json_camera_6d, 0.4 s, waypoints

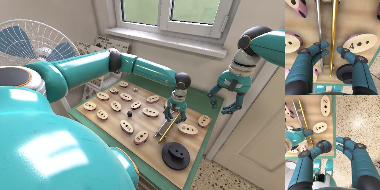R 291 45 477, 0 78 62, 80 37 -46, 17, tips 0 -18 145, 12 16 147, -12 16 147. L 162 129 663, 1 78 62, 80 36 -48, 20, tips 0 20 145, 12 -18 146, -12 -18 146. Base. Camera 564, -1 -78 -63
{"right": {"position": [0.291, 0.045, 0.477], "rotation": [0.594, -0.498, 0.632, 0.804, 0.372, -0.463], "gripper": 0.017, "thumb": [0.000, -0.018, 0.145], "index": [0.012, 0.016, 0.147], "middle": [-0.012, 0.016, 0.147]}, "left": {"position": [0.162, 0.129, 0.663], "rotation": [0.598, -0.507, 0.621, 0.801, 0.364, -0.475], "gripper": 0.020, "thumb": [0.000, 0.020, 0.145], "index": [0.012, -0.018, 0.146], "middle": [-0.012, -0.018, 0.146]}, "base": [0.000, 0.000, 0.000]}

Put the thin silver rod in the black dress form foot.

{"right": {"position": [0.291, 0.045, 0.477], "rotation": [0.594, -0.498, 0.632, 0.805, 0.372, -0.462], "gripper": 0.017, "thumb": [0.000, -0.018, 0.146], "index": [0.012, 0.016, 0.147], "middle": [-0.012, 0.016, 0.147]}, "left": {"position": [0.163, 0.141, 0.674], "rotation": [0.598, -0.507, 0.621, 0.801, 0.364, -0.475], "gripper": 0.020, "thumb": [0.000, 0.019, 0.145], "index": [0.012, -0.018, 0.146], "middle": [-0.012, -0.018, 0.146]}, "base": [0.000, 0.000, 0.000]}
